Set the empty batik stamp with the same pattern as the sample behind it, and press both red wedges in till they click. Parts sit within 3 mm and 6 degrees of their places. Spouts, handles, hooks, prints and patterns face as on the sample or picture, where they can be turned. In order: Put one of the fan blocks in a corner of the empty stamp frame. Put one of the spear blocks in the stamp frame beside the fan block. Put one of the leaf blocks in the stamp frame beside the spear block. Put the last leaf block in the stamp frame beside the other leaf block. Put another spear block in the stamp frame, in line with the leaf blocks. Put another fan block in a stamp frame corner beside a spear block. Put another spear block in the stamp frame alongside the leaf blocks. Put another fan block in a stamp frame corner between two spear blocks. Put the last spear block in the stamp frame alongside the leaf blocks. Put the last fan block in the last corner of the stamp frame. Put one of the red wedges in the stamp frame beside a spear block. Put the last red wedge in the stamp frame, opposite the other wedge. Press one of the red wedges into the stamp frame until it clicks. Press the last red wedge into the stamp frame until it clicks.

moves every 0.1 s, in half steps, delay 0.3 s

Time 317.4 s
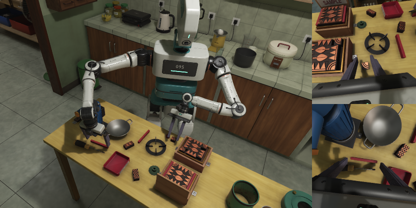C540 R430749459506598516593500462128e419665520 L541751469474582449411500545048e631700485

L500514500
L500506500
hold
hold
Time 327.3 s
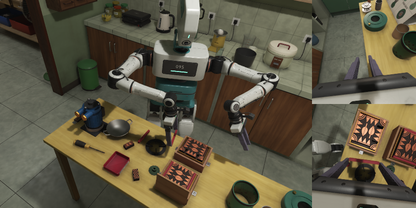C540 R543731457516599494460500408118e463656484 L642723437549582470448500414036e670655501

R506502500 L504500501
hold
hold
R500516500502498499500
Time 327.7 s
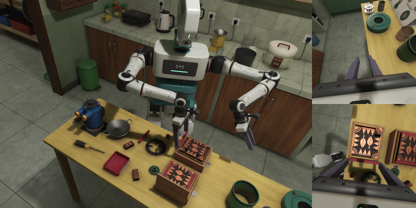C540 R552732457515598490448499414118e469656482 L647723439549582470449500414036e672656504

R502532499
R506528498
R509516495
R512508492
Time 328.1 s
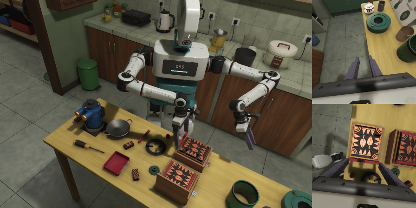C540 R551735456515599491449500414118e470659482 L647723439549582471449500414036e672655504

R512504492
R509504495
R506506498
R502510499
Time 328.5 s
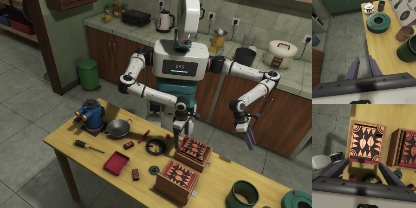C540 R554738455515598492449500414118e472660481 L647723439549582471449500414036e672655504

R500512500
R500512500
R500510500500500500510
hold
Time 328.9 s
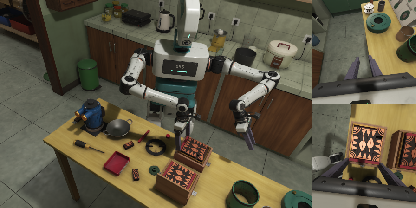C540 R554740455515598491449500414118e473661481 L647723439549582471449500414036e672655504

hold
hold
hold
hold
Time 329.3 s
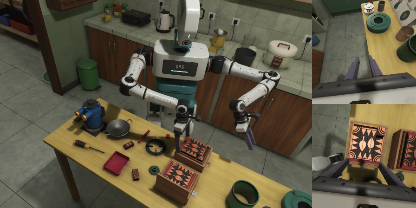C540 R555741455516598491449501414119e473662481 L647723439549582471449500414036e672655504

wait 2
R498484501
R494468502
R477468508497502497500
R457476517495502491500
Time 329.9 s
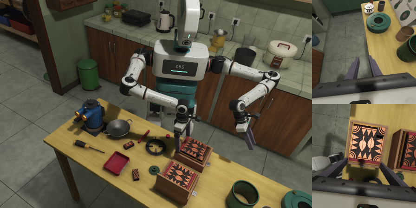C540 R554740455515598491449500414128e473661481 L647723438549582471449500414036e672655504

R439488526493500487500
R426500530493500486500
R416510533492500484500
R413514535490502484500
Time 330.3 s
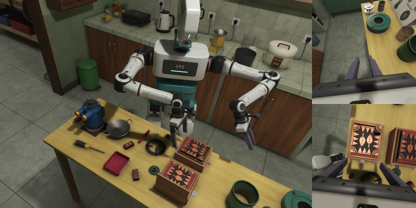C540 R546734458521597487448500414128e460659485 L647723438549582471449500414036e672655504

R413518537490502484500e390518585
R415522536492500484500e398514597
R417526535492500484500
R418530533490502484500
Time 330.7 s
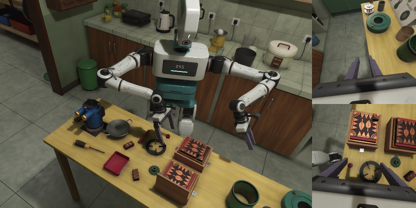C540 R527737466532592480448500415128e434662501 L647723439549582471449500414036e672656504

R422532531491502486500
R430530529492500488500
R442526522494500489500
R455520516495502491500
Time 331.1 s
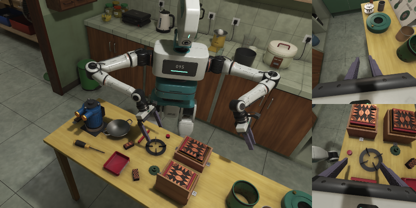C540 R509743473543586473447500415128e416666526 L647723439549582471449500414036e672656504

R475512509
R492504503
hold
hold
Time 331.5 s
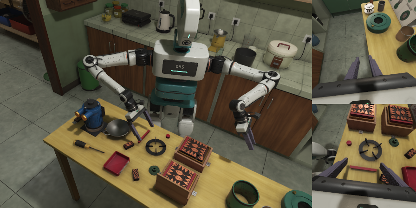C540 R500748477549582469447500415128e411666541 L647723439549582471449500414036e672656504

R499512498
R499526498
R500530500502500499500
R500526500
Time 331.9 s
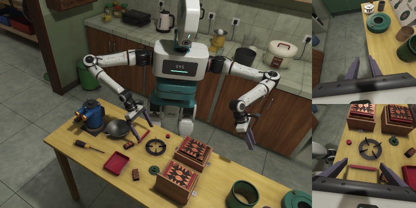C540 R500749477548582469447500415128e411667541 L647723439549582471449500414036e672656504

R498522501
R500514500
hold
R500502500
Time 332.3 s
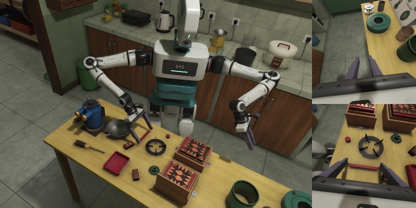C540 R499755477549582470447501415128e412669539 L647723439549582471449500414036e672656504

hold
R500500500500500500460
R500500500500500500460
R500500500500500500460
hold
R500500500500500500460
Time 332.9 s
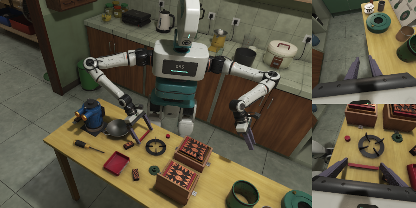C540 R500755477549582470447500415128e412669538 L647723439549582471449500414036e672656504

R500500500500500500490
R500500500500500500490
R500500500500500500490
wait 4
R500482500
R504464499
R518452492e500482489
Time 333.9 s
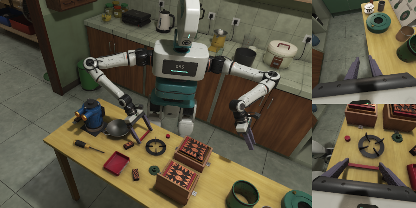C540 R500755477549582470447500415118e412669538 L647723439549582471449500414036e672656504

R536448483
R558452471
R574456464
R585460460
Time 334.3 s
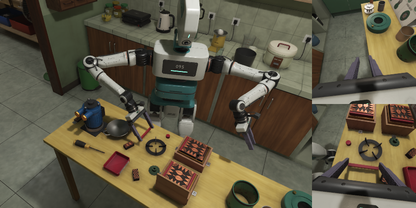C540 R503746475549582470447500415118e412666536 L647723439549582471449500414036e672656504

R590462456
R592464455e560494405
R593466457497498499500e570488410
R594468454
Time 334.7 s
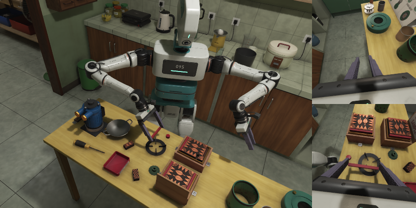C540 R521737466548582470447501415118e421667516 L647723439550582471449500414036e672656504

R594470454
R594474454
R595478456500498500500e589490439
R597488456e592490447
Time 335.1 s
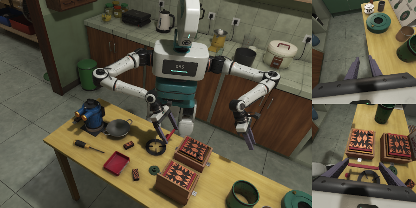C540 R542730456549582470447500415118e438665497 L647723439550582471449500414036e672655504

R596498454 L500500500
R595504452
R596510454
R590512456
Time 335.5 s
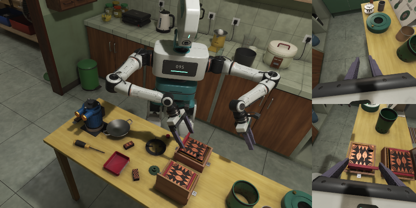C540 R564727446549582471448500414118e459663485 L647723439550582471449500414036e672656504

R581512459
R565514467
R548514475
R524510485
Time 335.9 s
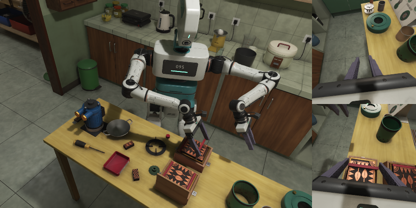C540 R584729437549582471448501414118e480666480 L647723439549582471449500414036e672656504

R507504495499498498500
hold
hold
R497516499
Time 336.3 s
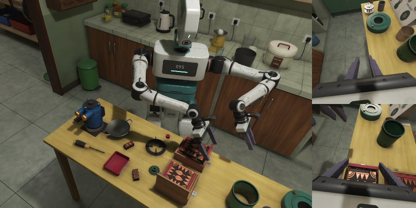C540 R591731433549582471449500414118e488668480 L647723439549582471449500414036e672656504

R496530499
R492528503498502501500
R489516504
R487508507
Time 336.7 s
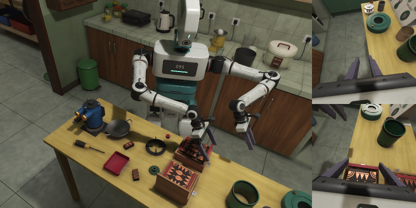C540 R590735433550582471449501414118e487670481 L647723439549582471449500414036e672656504

R487506507
R491504505
R495506504
R496510501
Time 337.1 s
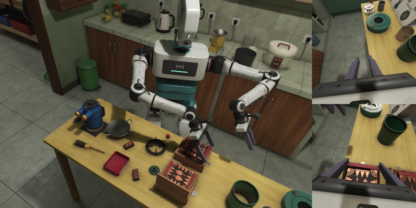C540 R588737435549582470448500415118e485671481 L647723439549582471449500414036e672656504

R498512501
R500512500
R500510500501500502510
hold
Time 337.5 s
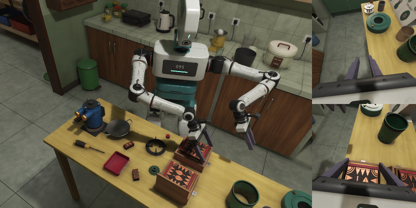C540 R587739435549582470448500414118e484672481 L647723439549582471449500414036e672656504

hold
hold
hold
hold
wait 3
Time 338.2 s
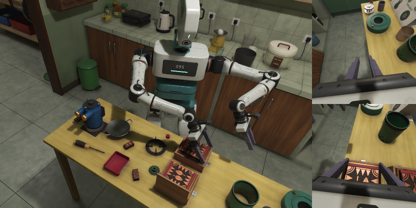C540 R587740435549582470448500414118e484673481 L647723439549582471449500414036e672656504

hold
hold
hold
R500488500
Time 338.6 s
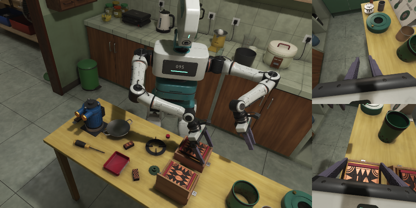C540 R587740435549582470448500414128e484673481 L647723439549582471449500414036e672656504

R500474500500500500460
R498466501500500500460
R494468502500500500460e489474498
R496480501
hold
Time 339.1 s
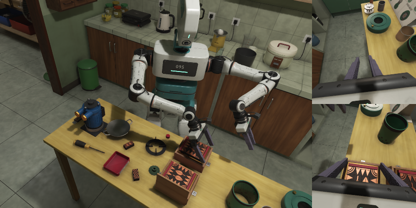C540 R587736435549582470448499414128e484670481 L647723439549582471449500414036e672656504

R501500502502500499478
hold
R500500500
hold
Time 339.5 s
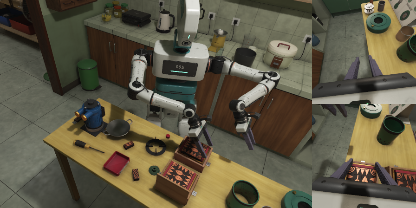C540 R586733436549582471448500414088e483668480 L647723439549582471449500414036e672656504

hold
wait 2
R500512500497498499500
R500522500
R500522500
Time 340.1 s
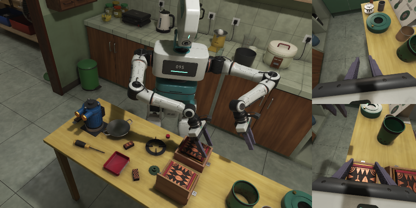C540 R586733436549582471448500414083e483668480 L647723439549582471449500414036e672656504

R500516500
R500512500
R500508500
hold
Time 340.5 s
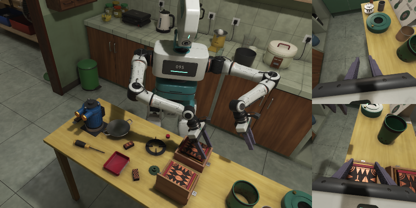C540 R586737436549582470449500414083e483670481 L647723439549582471449500414036e672656504

hold
R499512503
R499518503
R498526505
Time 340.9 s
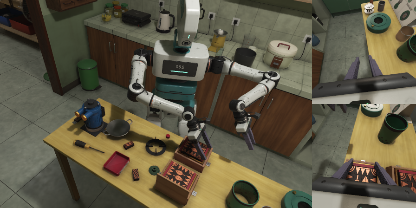C540 R586738436550582470449499414083e483671481 L647723439549582471449500414036e672656504

R498530505
R498532505
hold
hold
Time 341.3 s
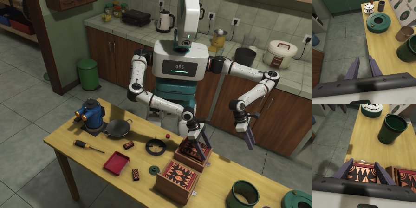C540 R586738436551580469449499414083e482671481 L647723439549582470449500414036e672656504

hold
R499522503
R499514503
R500502500
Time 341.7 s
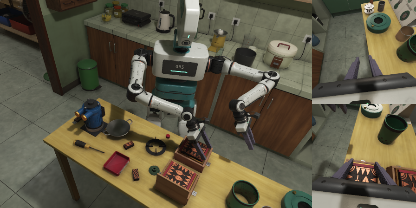C540 R586738436551580469449500414083e482672481 L647723439550582470449500414036e672656504

R498490501
R484478510
R465472521
R438478534
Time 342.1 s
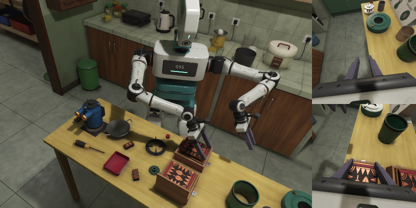C540 R586738436550582470449500414083e483671481 L647723439549582471449500414036e672656504

R419486547
R410498552
R412506552
R432516543e431496526
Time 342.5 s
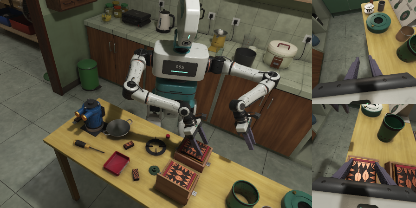C540 R576733441549581470449499414083e468667482 L647723439549582471449500414036e672656504

R455522528e458500519
R477522514
R491520505
R500514500
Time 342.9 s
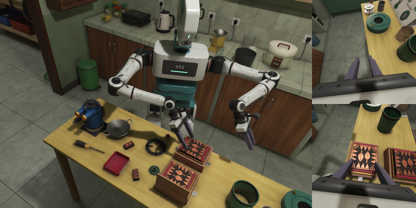C540 R560735451550581470449499414083e453667488 L647723439549582471449500414036e672656504

R502508499
hold
hold
R499512503
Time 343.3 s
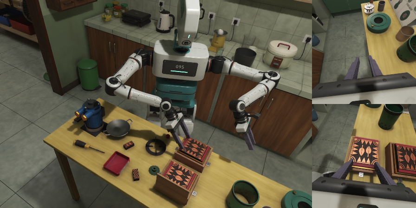C540 R558738452550582470449499414083e452669489 L647723439549582471449500414036e672656504

R499518503
R498524505
R498530505
R498530505
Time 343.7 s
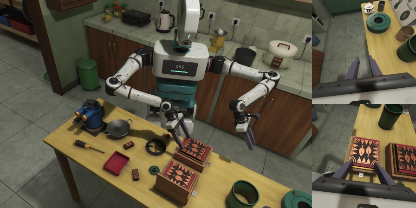C540 R558738453550581470449499414083e452669489 L647723439549582471449500414036e672656504

hold
hold
R499522503
R499514503
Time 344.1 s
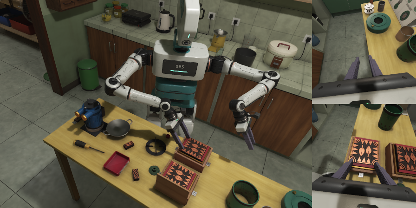C540 R558738453551580469449499414083e451670489 L647723439549582470449500414036e672656504

R501504502
R500490500
R500478500
R500466500
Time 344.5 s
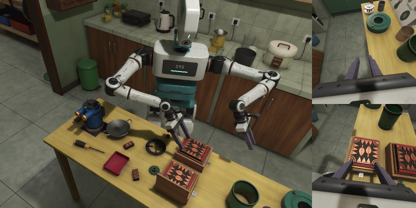C540 R558738453550581470449500414083e452670489 L647723439549582471449500414036e672656504

R497458503
R487452507
R468454518e465464516
R451460530
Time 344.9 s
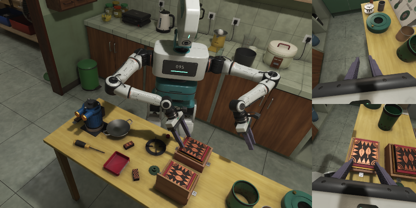C540 R558733453550582470449500414083e451666489 L647723439549582471449500414036e672656504

R444466534
R444474532
R452484527
R464490523
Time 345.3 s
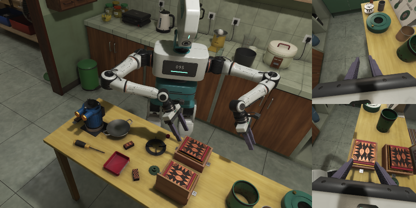C540 R550723458550582470449499414083e442660494 L647723439549582471449500414036e672656504

R479496514
hold
hold
hold
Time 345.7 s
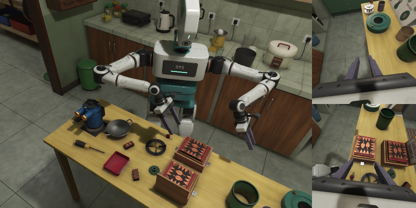C540 R540719463550581470449499414083e434659501 L647723439549582471449500414036e672656504

hold
hold
hold
hold
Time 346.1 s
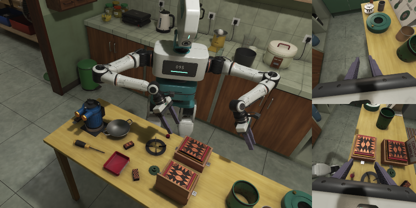C540 R540720463549582470449499414083e434659501 L647723439549582471449500414036e672656504

hold
hold
hold
hold
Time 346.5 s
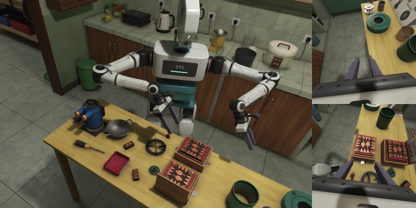C540 R540720463549582470449499414083e434659501 L647723439549582471449500414036e672656504

hold
hold
hold
hold
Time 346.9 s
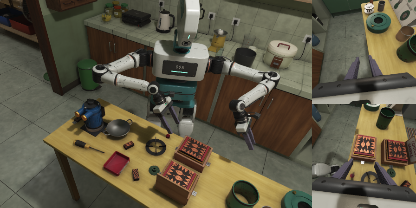C540 R540720463549582470449499414083e434659501 L647723439549582471449500414036e672656504

done
